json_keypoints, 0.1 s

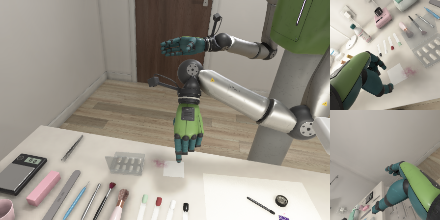R 467 -94 235, 65 76 -5, 76 -65 -9, 96, tips 15 -12 123, 21 106 124, 4 106 125, -13 107 122, -28 104 102. L 475 290 60, 1 0 -100, -10 -99 0, 28, tips 15 -17 124, 15 -77 126, 6 -43 75, -10 -40 66, -21 -39 60. Camera 555 750 499, -6 -83 -55, -100 4 4
{"right": {"points": [389.1, -185.7, 241.4, 422.9, -56.8, 240.1, 510.6, -132.1, 230.0], "thumb": [14.9, -12.0, 123.1], "index": [21.1, 105.6, 124.2], "middle": [3.9, 106.3, 125.3], "ring": [-12.6, 106.7, 121.6], "little": [-28.2, 104.3, 102.2]}, "left": {"points": [473.9, 289.8, 180.1, 472.2, 266.5, 60.0, 477.1, 314.0, 60.2], "thumb": [14.8, -17.3, 124.3], "index": [15.1, -76.6, 125.8], "middle": [6.4, -43.4, 74.5], "ring": [-10.2, -39.8, 66.2], "little": [-21.5, -39.0, 60.0]}}

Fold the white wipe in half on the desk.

{"right": {"points": [389.1, -185.6, 241.4, 422.9, -56.7, 240.1, 510.6, -132.0, 229.9]}, "left": {"points": [478.8, 296.0, 161.6, 477.3, 272.6, 41.5, 482.0, 320.2, 41.7], "thumb": [15.0, -17.1, 124.8], "index": [15.2, -76.5, 125.9], "middle": [6.2, -42.7, 74.4], "ring": [-10.3, -39.9, 66.2], "little": [-21.3, -39.0, 60.0]}}
